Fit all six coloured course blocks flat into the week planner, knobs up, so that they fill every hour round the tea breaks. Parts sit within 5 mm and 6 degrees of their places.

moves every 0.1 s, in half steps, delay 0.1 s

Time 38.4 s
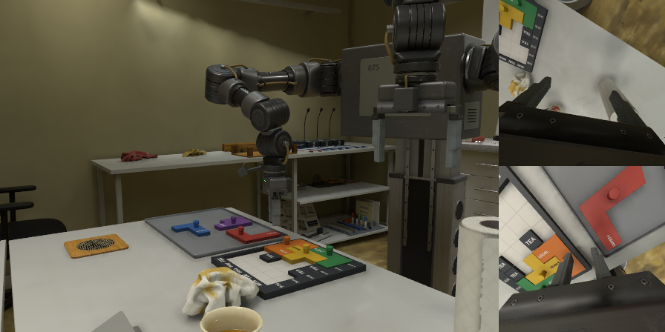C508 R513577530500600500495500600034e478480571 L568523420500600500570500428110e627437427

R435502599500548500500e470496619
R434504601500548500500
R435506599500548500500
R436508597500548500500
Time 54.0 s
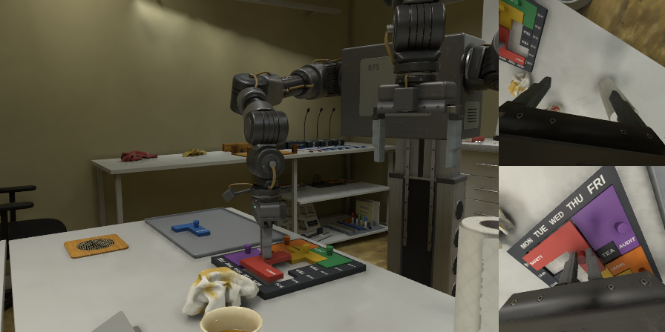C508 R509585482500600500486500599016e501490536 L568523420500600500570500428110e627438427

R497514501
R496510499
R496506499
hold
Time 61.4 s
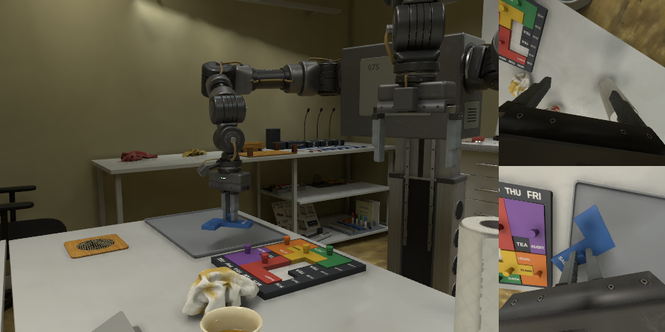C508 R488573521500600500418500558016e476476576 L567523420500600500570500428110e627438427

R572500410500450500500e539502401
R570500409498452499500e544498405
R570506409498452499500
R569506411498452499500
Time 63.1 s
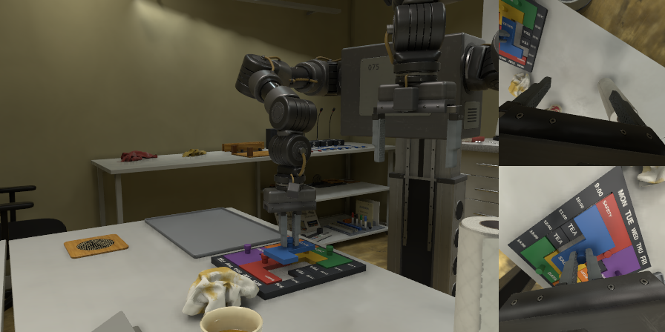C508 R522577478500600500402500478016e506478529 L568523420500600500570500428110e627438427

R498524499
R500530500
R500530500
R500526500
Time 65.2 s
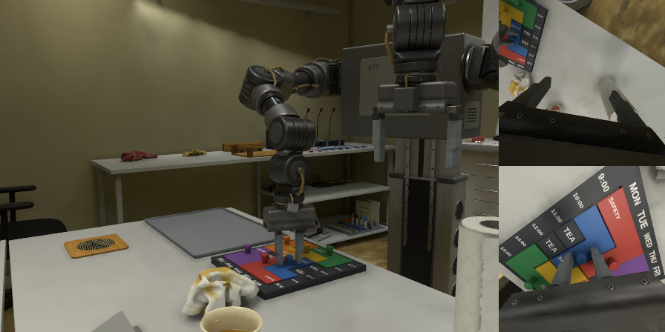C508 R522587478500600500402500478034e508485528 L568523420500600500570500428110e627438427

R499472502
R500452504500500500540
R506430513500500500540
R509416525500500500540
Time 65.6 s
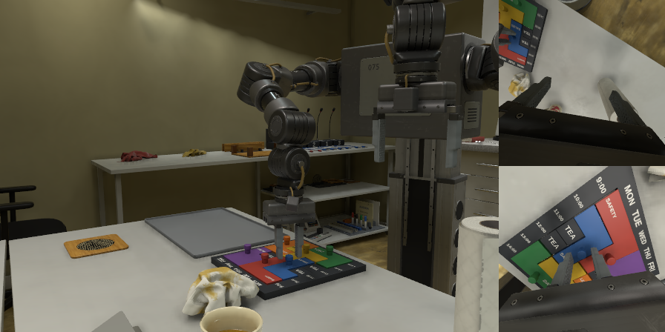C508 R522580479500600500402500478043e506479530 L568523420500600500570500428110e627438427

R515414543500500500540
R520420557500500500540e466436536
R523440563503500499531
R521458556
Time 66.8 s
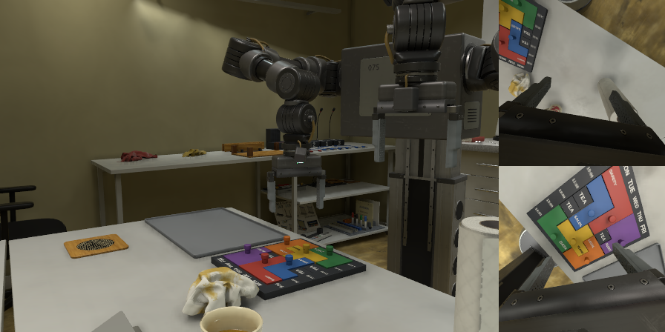C508 R528560495500600500402500478110e497465540 L568523420500600500570500428110e627438427

hold
hold
hold
hold
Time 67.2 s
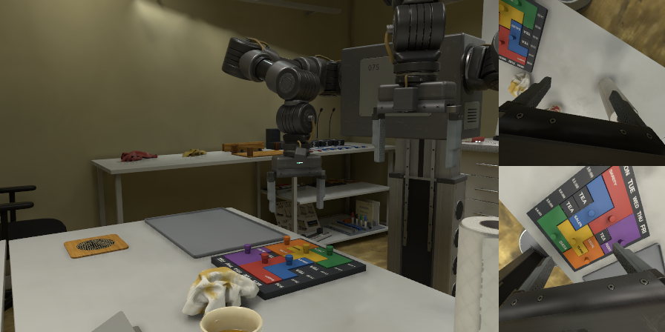C508 R528560495500600501402500478110e497465540 L568523420500600500570500428110e627438427

done
